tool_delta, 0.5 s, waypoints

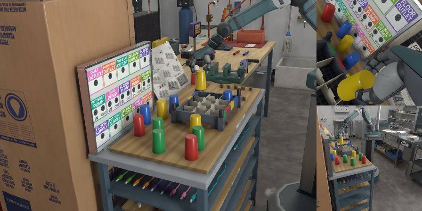R 192 465 1598, -1 100 0, -100 -1 10, 40, tips 15 19 124, 24 73 125, 6 74 125. Base. Camera 689, -2 37 93, 100 5 0

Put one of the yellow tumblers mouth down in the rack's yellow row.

R555401516501501489485t501510498i499495499m500495499 B500500500
